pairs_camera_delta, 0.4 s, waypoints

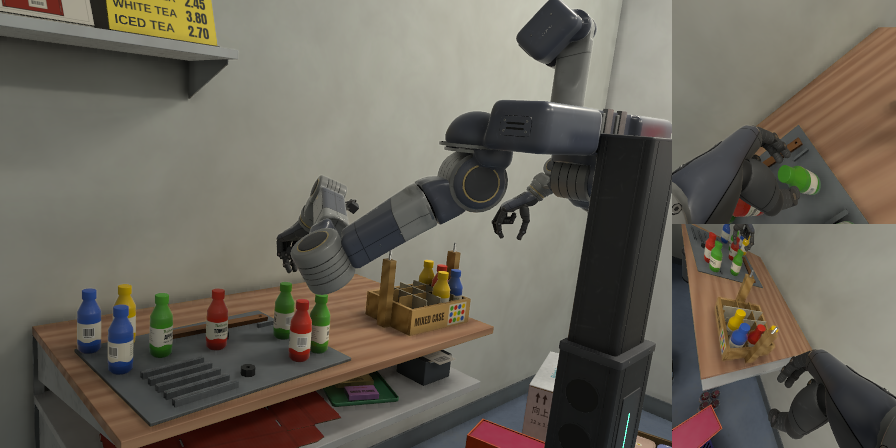R 533 33 1738, -8 98 19, -98 -11 15, 38, tips 15 21 124, 24 73 125, 7 73 125, -9 40 66, -21 39 60. L -92 113 1402, -7 98 19, 64 19 -75, 41, tips 15 -19 124, 24 -74 126, 7 -75 126, -10 -40 66, -21 -39 60. Base. Camera 564, 8 -98 -19

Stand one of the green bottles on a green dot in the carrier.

R: position x=+0 y=+0 z=+0 grip=+1 thumb thumb_x=+0 thumb_y=+0 thumb_z=+0 index index_x=+0 index_y=-1 index_z=+0 middle middle_x=+0 middle_y=-1 middle_z=+0 ring ring_x=+0 ring_y=+0 ring_z=-1 little little_x=+0 little_y=+0 little_z=-1 | L: position x=-29 y=+15 z=-2 rotation rx=+0.0 ry=-2.6 rz=+0.2 grip=+1 thumb thumb_x=+0 thumb_y=+0 thumb_z=+0 index index_x=+0 index_y=+0 index_z=+0 middle middle_x=+0 middle_y=+0 middle_z=+0 ring ring_x=+0 ring_y=+0 ring_z=-1 little little_x=+0 little_y=+0 little_z=+0 | base forward=+0 left=+0 turn_left=+0.0
